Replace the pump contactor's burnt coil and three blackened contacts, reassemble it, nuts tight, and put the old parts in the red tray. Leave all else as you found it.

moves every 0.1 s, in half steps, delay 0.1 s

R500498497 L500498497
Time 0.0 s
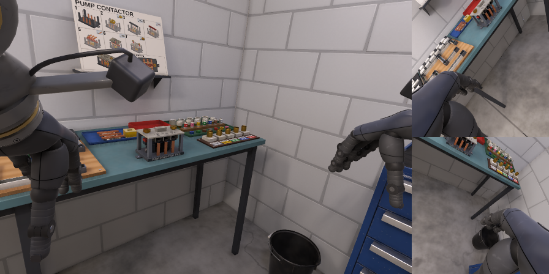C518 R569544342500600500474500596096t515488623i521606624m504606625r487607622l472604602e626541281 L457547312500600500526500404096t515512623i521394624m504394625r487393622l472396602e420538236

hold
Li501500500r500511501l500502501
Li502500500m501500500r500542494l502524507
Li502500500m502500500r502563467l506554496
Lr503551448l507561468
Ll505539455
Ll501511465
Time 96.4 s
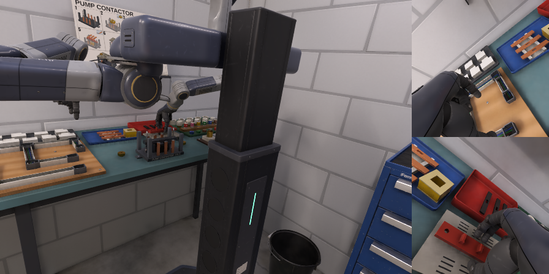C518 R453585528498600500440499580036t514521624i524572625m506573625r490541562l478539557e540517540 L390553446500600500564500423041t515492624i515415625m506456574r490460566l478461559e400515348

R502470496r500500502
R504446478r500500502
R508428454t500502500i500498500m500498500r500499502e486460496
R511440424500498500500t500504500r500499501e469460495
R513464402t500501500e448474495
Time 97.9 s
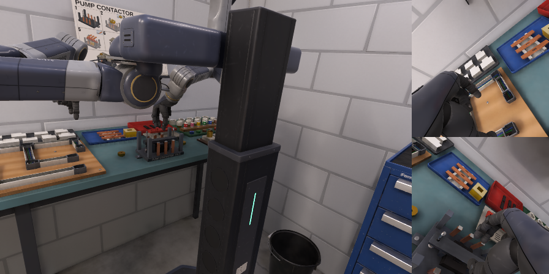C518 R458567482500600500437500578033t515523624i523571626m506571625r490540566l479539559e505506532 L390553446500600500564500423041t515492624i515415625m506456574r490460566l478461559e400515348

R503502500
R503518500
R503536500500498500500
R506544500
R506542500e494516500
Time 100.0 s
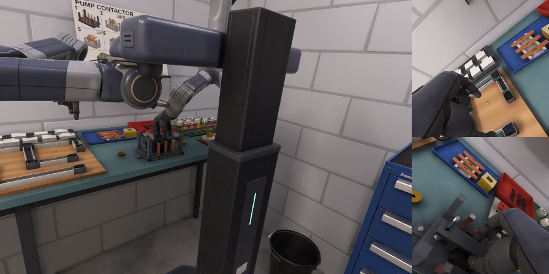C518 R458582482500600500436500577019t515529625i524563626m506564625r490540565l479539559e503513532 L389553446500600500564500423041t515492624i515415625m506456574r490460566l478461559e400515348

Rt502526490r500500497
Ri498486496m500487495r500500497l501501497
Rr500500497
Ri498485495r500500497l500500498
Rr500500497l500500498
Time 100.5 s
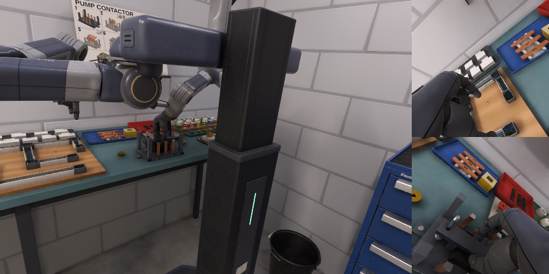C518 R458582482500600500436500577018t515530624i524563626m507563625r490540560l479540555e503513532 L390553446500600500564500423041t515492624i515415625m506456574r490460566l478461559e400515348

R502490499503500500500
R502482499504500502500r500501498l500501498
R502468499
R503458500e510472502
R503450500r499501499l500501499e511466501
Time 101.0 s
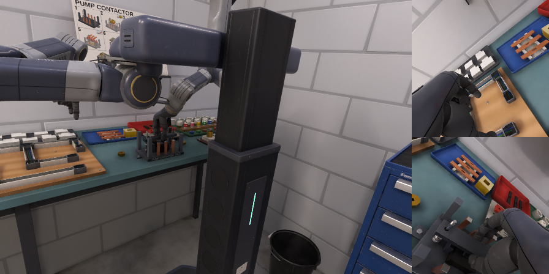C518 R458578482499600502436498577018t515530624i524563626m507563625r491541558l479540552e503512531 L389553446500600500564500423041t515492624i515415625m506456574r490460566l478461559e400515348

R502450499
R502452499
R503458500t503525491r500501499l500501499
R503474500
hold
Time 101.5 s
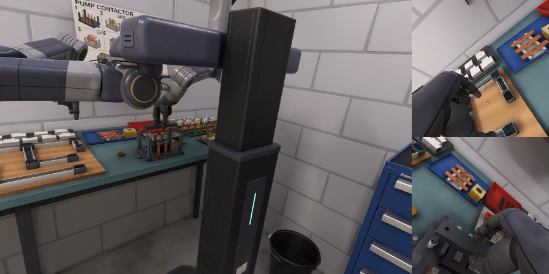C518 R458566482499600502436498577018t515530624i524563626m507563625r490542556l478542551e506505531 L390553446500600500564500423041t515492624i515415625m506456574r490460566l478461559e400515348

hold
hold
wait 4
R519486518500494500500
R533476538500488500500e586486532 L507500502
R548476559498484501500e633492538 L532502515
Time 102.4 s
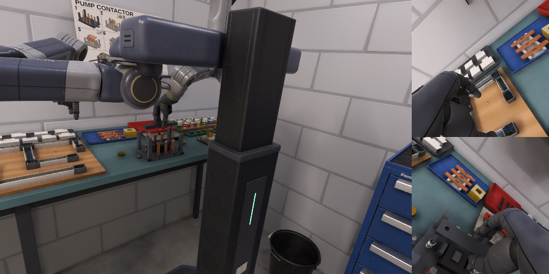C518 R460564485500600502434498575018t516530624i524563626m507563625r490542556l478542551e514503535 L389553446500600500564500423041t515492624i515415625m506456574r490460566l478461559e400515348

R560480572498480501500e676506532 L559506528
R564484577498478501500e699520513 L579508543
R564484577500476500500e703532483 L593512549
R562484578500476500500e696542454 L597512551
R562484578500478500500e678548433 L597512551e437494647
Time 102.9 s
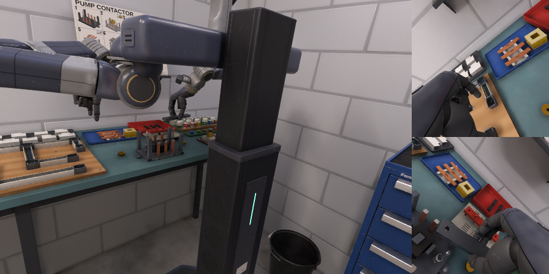C518 R476560504499600500420499561018t516530624i524563626m507563625r490542556l478542551e566510534 L408556456500600500564500423041t515492624i515415625m506456574r490460566l478461559e388506368

R564484580500478500500e647548420 L597512551e448514672
R562486578502478499500e619544418 L597514551
R562484578503478500500e585542424 L597514551
R562484578500476500500e560542438 L598514552
R563486575500476500500e537536452 L600514551500502500500
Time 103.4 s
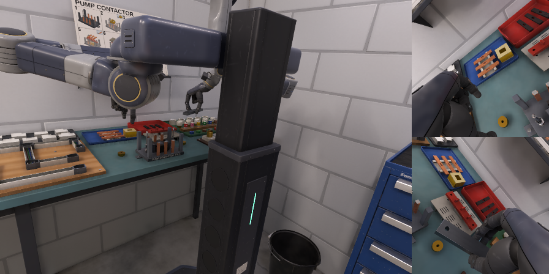C518 R492556526499600500410499543018t516530624i524563626m507563625r490542556l478542551e595522513 L434559470500600500564500423041t515492624i515415625m506456574r490460566l478461559e384503416

R560486572502478499500 L599514550
R548486559502482499500 L594522548
R534490542502486499500 L586532542
R517492520502492499500 L558544527
L528548510e529524536
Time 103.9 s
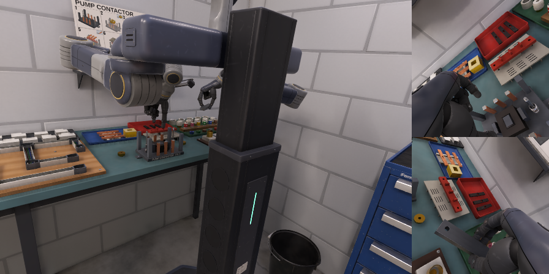C518 R506554542499600500404499528018t516530624i524563626m507563625r490542556l478542551e598528508 L459566484499600499564500423041t515492624i515415625m506456574r490460566l478461559e401506449

R498496494 L508532501
hold
R500496497
hold
hold
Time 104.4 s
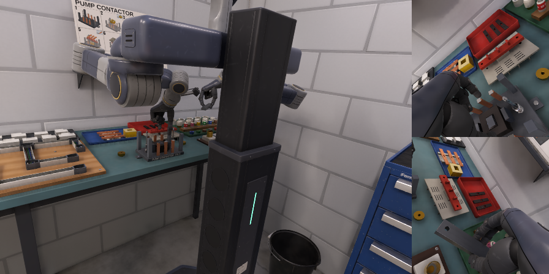C518 R506554542500600500404500527018t516530624i524563626m507563625r490542556l478542551e598528508 L461572484500600500564500423041t515492624i515415625m506456574r490460566l478461559e403508451

hold
R496496495 L498498494
hold
hold
R499496496
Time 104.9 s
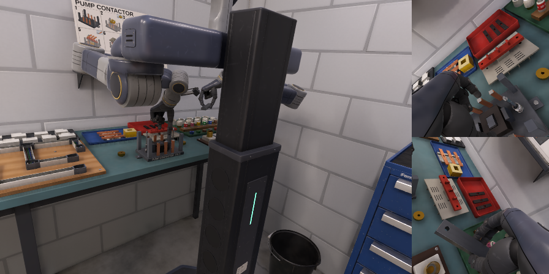C518 R505553542500600500404500527018t516530624i524563626m507563625r490542556l478542551e598528508 L461572484500600500563500423041t515492624i515415625m506456574r490460566l478461559e403508451

hold
hold
R500496497 L499516496
L500532494502498499500
R500496497 L502544496
L500550497e508524509
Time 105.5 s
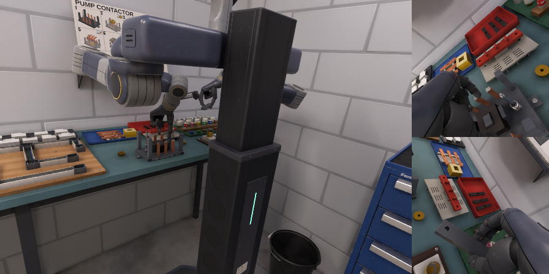C518 R505553542500600500404500527018t516530624i524563626m507563625r490542556l478542551e598528508 L461578484500600500564500423041t515492624i515415625m506456574r490460566l478461559e403512452

L500552497e508522509
L500546497
L499526496
hold
hold
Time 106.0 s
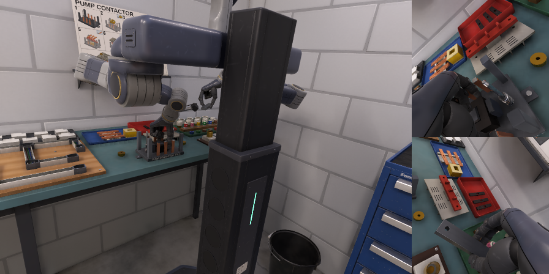C518 R505553542500600500404500527018t516530624i524563626m507563625r490542556l478542551e598528508 L461587484500600500564500423041t515492624i515415625m506456574r490460566l478461559e404516453

Lt500496500i500505500
L500500497t500495500
Lt500495500i500505500
Lt500496500i500505500
Lt500496500i500505500
Li500499500
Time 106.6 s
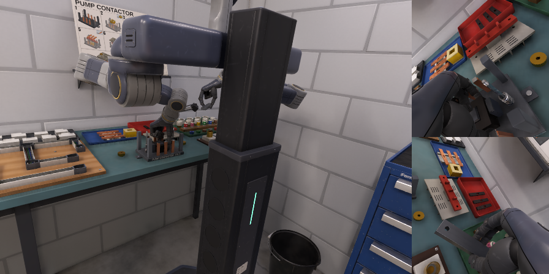C518 R505553542500600500404500527018t516530624i524563626m507563625r490542556l478542551e598528508 L461588484500600500564500423032t515486624i515422625m506456574r490460566l478461559e404516453

Lt501500500i500501500
Lt501489499i501513498m500500499r500500499l501500499
Lt502476496i503525495m500500497r500500497l501500497
Lt503468492i504533491
L500498497i504531491m500500497r500500497l501500497
Rt504525491m498487494r500501500 Lt503466491i504533490m500500497r500500497l501499498
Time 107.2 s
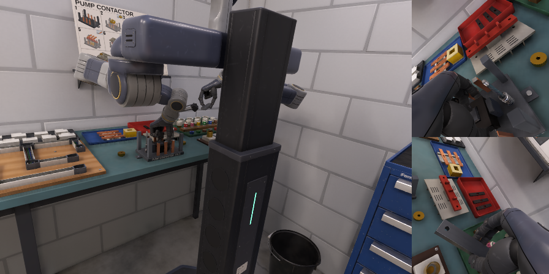C518 R505553542500600500404500527018t516530624i524563626m507563625r490542556l478542551e598528508 L461588484500600500564500423028t515483624i516424625m506456571r490460563l479461557e404516453

Li503533490m500500497r500500497l501499498
Lt503467490m500500497r500500497l500500498
hold
L500496497m500500497r500499497l500500498
L500478497
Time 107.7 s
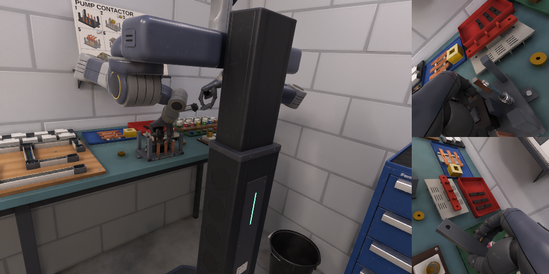C518 R505553542500600500404500527018t517529624i524563626m505562625r490543556l478542551e598528508 L461588484500600500564500423028t515483624i514424625m506456567r491460560l479461554e404516453

L499460496m500500497l500499498
L500452497r499499499e496468493
L500450497
Rt501526491m500488495 L500450497m500499499r499499499l500499499
L500446497
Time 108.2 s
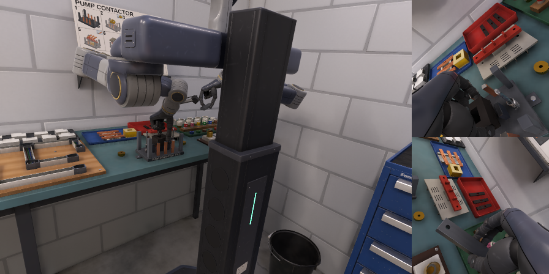C518 R505553542499600500404500527018t517529624i524563626m505562625r490543556l478542551e598528508 L461577484500600500564500423028t516482624i514424625m506456564r490459557l479459551e403510451

L497434503
L491428514t501468491r500498499e491464481
L473448542e483472475
L458472571e482490476
L448492587e486504483
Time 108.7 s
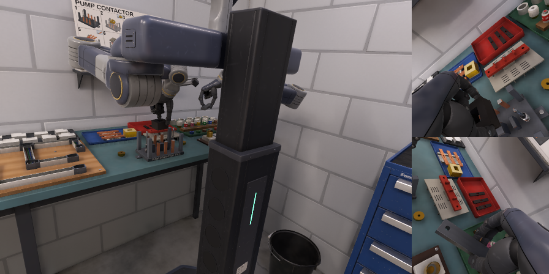C518 R506553542499600500404500527018t516529625i524563626m506563625r490543556l478542551e598528508 L458563489500600500564500423028t515483624i514424625m506455563r490457556l478459551e401503447

L447504588e489510491
L448508590e498512501
L448508587e504512507
L448508587e504518510
L450508589e509520516
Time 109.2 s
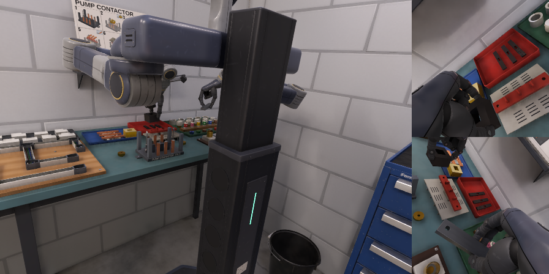C518 R505553542500600500404500527018t516529625i524563626m506563625r490543556l478542551e598528508 L443564516501600499564499423028t515482624i514424625m506455563r490457556l478459551e399507446

L450508589501502502500e517516522
Re500494503 L450508589e522518529
L448508590e526518530
L448510587e534522539
L453522583e538528538
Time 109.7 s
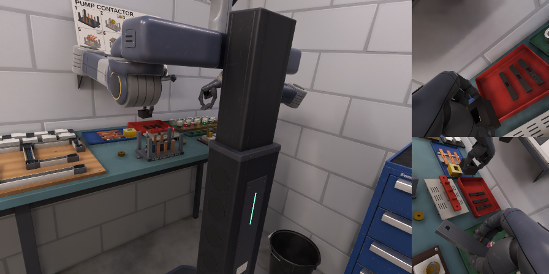C518 R505553542499600500404500527018t516529625i524563626m506563625r490543556l478542551e598527508 L429566541501600499564499423028t515482624i514424625m506455563r490457556l478459551e405511454

L458534574e544530541
L474546546
L490548519
L500532503
L500508497t500468490i505534489
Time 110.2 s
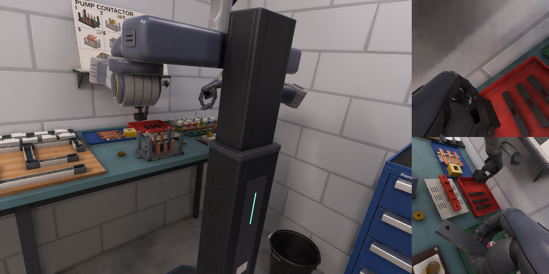C518 R505553542499600500404500527018t516529625i524563626m506563625r490543556l478542551e598527508 L421577555500600499563499423028t515482624i514424625m506455563r490457556l478459551e412519460

hold
hold
L502518499497500505500
L503540500492502509500
L504546499494502508500
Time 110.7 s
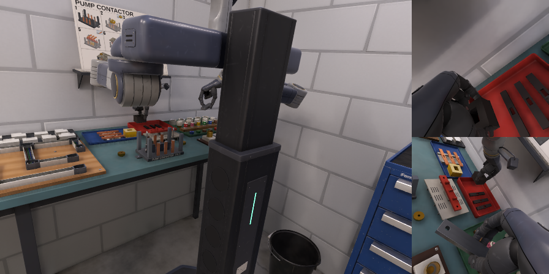C518 R505553542500600500404500527018t516529625i524563626m506563625r490543556l478542551e598527508 L421581556498600498563500423028t513483624i514424625m506455563r490457556l478459551e414521461

L503540497
L500528497500500503500
L500518497t504467491
Rt501525491
hold
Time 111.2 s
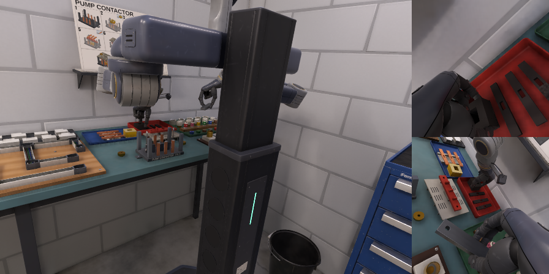C518 R505553542500600500404500527018t516529625i524563626m506563625r490543556l478542551e598527508 L422590556495600496563500422028t513483624i513424625m506455563r490457556l478459551e416525462

hold
L499498496t501483497i503518497
Lt499500500i500500501
Lt500501500i500499500
Lt500502500i500498500
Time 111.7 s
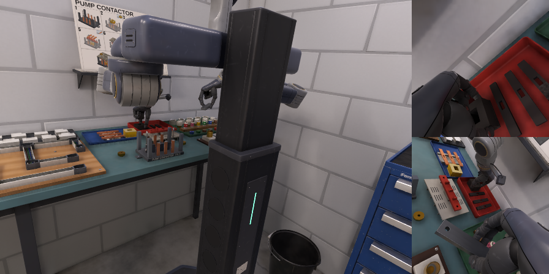C518 R505553542500600500404500527018t515529625i524563626m506563625r490543556l478542551e598527508 L421590556495600496563500422031t513484624i514422626m506455563r490457556l478459551e416525462

Lt500503499i500497499
Lt500508500i500493500m500501503r500501502l500501501
Lt501508500i501493500m500501507r500504504l500502505
Lt501504500i501496500m500502507r500501505
Lt501500500m500500506r500501503
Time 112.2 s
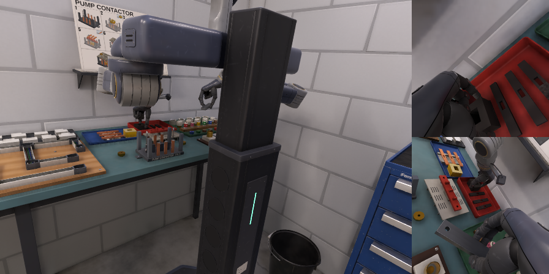C518 R505553542499600500404500527018t515529625i524563626m506563625r490543556l478542551e598527508 L422590556494600496563500422041t513492624i514416625m506456566r490458558l478460552e416525462

Lt501499500m500500504r500499504l501500502
L502488496m500500503l501500502e503486503
L502466496m500500502r500499503e499478498
L499440496500504500500r500500502l500500502e493474498
L496418490500508500500l500500502e484464490
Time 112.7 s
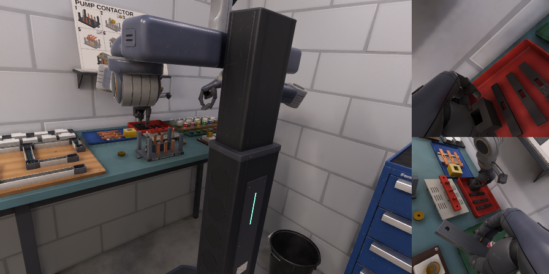C518 R505553542499600500404500527018t515529625i524563626m506563625r490543556l478542551e598527508 L422585556494600496562500422041t515492624i514415625m506457574r490458564l479461557e415521462

L498426483500518500500r500501501e472464480
L497456476501528502500r500501501
L495488470500536503500
L494498471501538504500
L495500470501538504500r500500501
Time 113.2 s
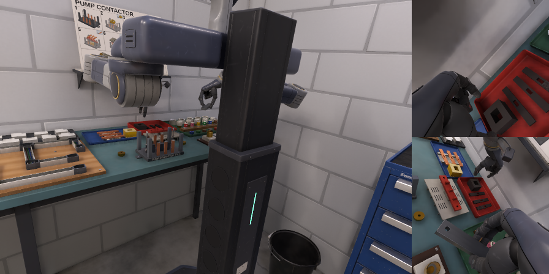C518 R505553542499600500404500527018t515529625i524563626m506563625r490543556l478542551e598527508 L421573551492600497545501411041t515492624i514415625m506457574r490460565l478461559e407516456

L497498469500538503500
L498498470500538503500e467502462
L496498471501538502500e470500462
L494500471500536503500e472508461
L492500470500536503500e476514466
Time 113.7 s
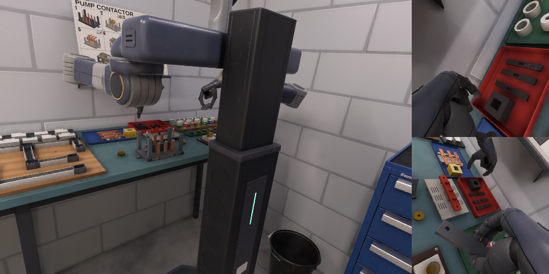C518 R506553542499600500404500527018t515529625i524563626m506563625r490543556l478542551e598527508 L420573544488599502511503401041t515492624i514415625m506457574r490460566l478461559e396517445

L495498470500538503500
L495500470501538504500
L495498470501538504500
L495498470500538503500
L495498470500538503500
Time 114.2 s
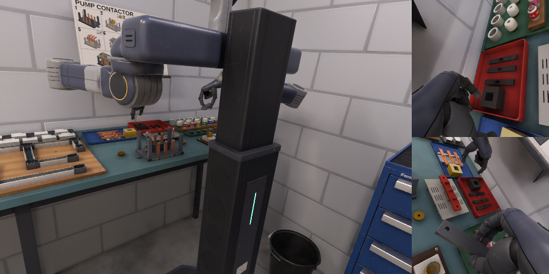C518 R505553542499600500404500527018t515529625i524563626m506563625r490543556l478542551e598527508 L418573536486599507472503404041t515492624i514415625m506457574r490460566l478461559e389522434

L495500470500538503500e490520477
L495500470501538504500e492518478
L495500470501538504500e493518480
L495500470500538503500e495518485
L494498471500536503500
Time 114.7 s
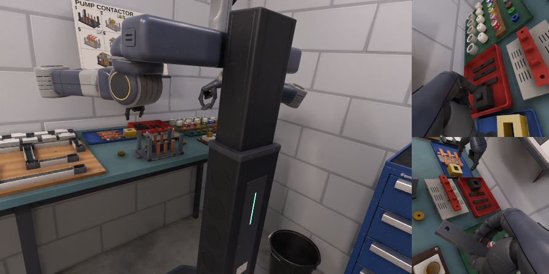C518 R505553542499600500404500527018t515529625i524563626m506563625r490543556l478542551e598527508 L417573530486598512443502418041t515492624i514415625m506457574r490460566l478461559e387526429

L495500470500538503500
L492502470501538504500
L493514474501532504500
L497532481500522503500
L498534489500512500500
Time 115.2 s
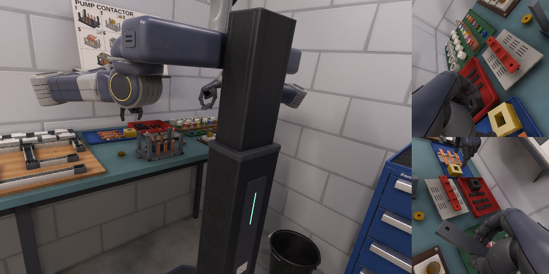C518 R505553542500600500404500527018t515529625i524563626m506563625r490543556l478542551e598527508 L415575523488598518417500444041t515492624i514415625m506457574r490460566l478461559e387533426

L500518494
hold
hold
L500518497498502501500e503502503
L500536497e504508505
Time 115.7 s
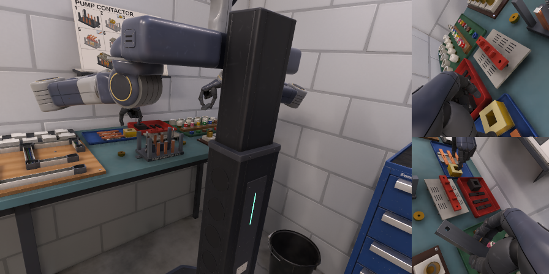C518 R505553542499600500404500527018t515529625i524563626m506563625r490543556l478542551e598527508 L415579522489598518415500447041t515492624i514415625m506457574r490460566l478461559e387534426

L500536497
L499528496
L500524497
L500520497
L500512497
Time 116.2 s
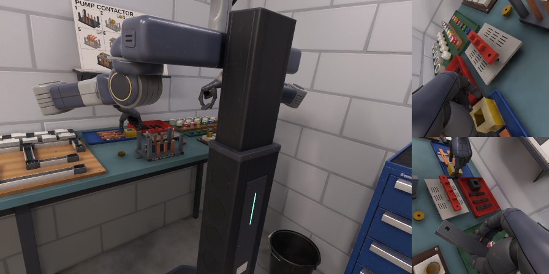C518 R505553542499600500404500527018t515529625i524563626m506563625r490543556l478542551e598527508 L415588522489598517415500447041t515492624i514415625m506457574r490460566l478461559e388538426

hold
hold
Lt500495500i500504500
Lt500494500i500505500
Li500505500
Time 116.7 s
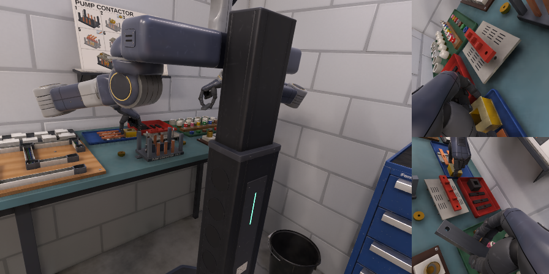C518 R505553542500600500404500527018t515529625i524563626m506563625r490543556l478542551e598527508 L415589522489598517415500447038t515490624i514417625m506457574r490460566l478461559e388539426

Lt500496500i500505500
Lt500497500i500505500
Lt500497500i500505500
Lt501496500i501505500
Lt501485498i502515498m500500498r500500497l501500498
Lt502474495i503525494m500500497
Lt502471494i503527493m500500497r500500497l501500497
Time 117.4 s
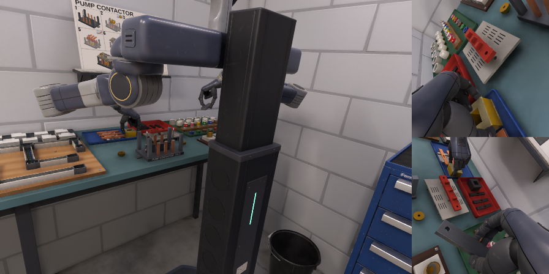C518 R505553542500600500404500527018t515529625i524563626m506563625r490543556l478542551e598527508 L415589522489598517415499447029t515484624i515424625m506456572r490460564l479461558e388539426

Lt502470493i504529492m500500497r500500497
Lm500500497r500500497l500500498
Lm500500497r500500497l500500498
Lm500500497r500500497l500499498
hold
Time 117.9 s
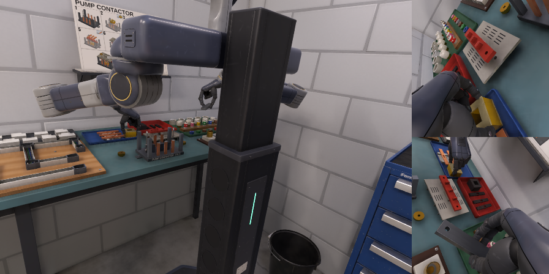C518 R505553542500600500404500527018t515529625i524563626m506563625r490543556l478542551e598527508 L415589522489598517415500447028t515483624i516424625m506456567r490460560l479460554e388539426

L500494497m500500497r500499497l500499498
L500478497
Rt503525491i497485494m500488494 L502458496
L505432493500496500500m500499498r499499499l500499498e492466499
L511416491500490500500e488450495
L521432482500478500500
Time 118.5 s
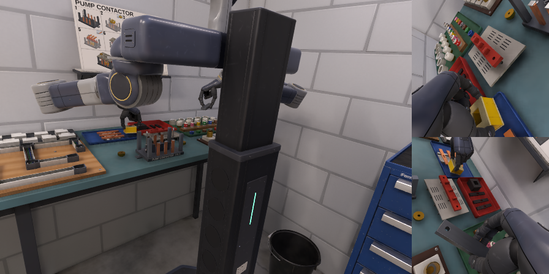C518 R505553542500600500404500527018t515529625i523562625m507562625r490543556l478542551e598527508 L415581522489598517416500446028t515483624i517424625m506456564r490459557l478459552e387535425

L530460474500468500500t503470493r500499499
L535478470501464502500
L536486469503462500500
L538488470502462499500
L538488470500462500500e498458494
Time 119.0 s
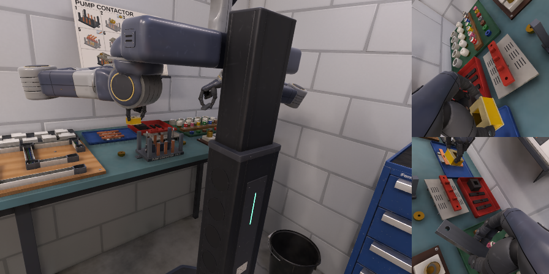C518 R505553542500600500404500527018t515529625i523562625m507562625r490543556l478542551e598527508 L424570514483598513437499422029t515483624i517424625m506455563r490458556l478458551e383523418

L536488469500462500500e499460498
L538488470502462499500e502464506
L536488471502462499500t504471492i502529492r500499500
L536488471500462500500
L535488470499462498500
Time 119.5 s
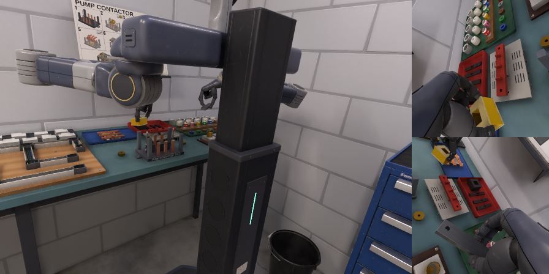C518 R505553542500600500404500527018t515529625i523562625m507562625r490543556l478542551e598527508 L433568508480598508464500407029t516483624i516424625m506455563r490457556l478458551e383515419

L538488470499462498500
L538488470500462500500
L536488469500462500500e523474548
L535488470500462500500
L535488470500462500500t500471493
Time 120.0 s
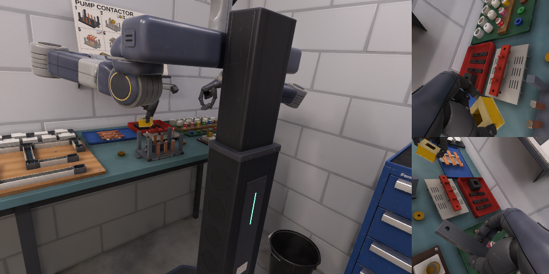C518 R505553542500600500404500527018t515529625i523562625m507562625r490543556l478542551e598527508 L442565500479598500499500400028t518483624i516424625m506455563r490457556l478458551e387509429

L538488470500462500500
L536488471500462500500
L535488470500464500500e544486557
L535488470500464500500e550466552
L535488470500462500500e556458549
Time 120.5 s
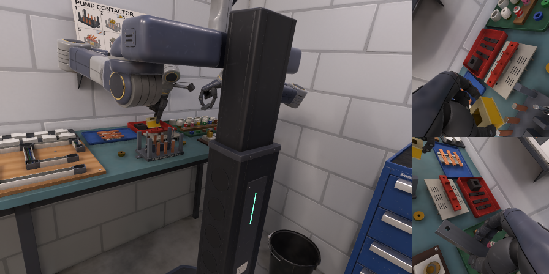C518 R505553542500600500404500527018t515529625i523562625m507562625r490543556l478542551e598527508 L452563492480598493534500406028t517483624i516424625m506455563r490457556l478458551e397506444

Rt501526491i499486495m499489495 L535494470498462501500e558458545
L530522474498468501500e554474541
L524550479500474500500e547490536
L512562487500484500500e532500528
L503556492e519510518
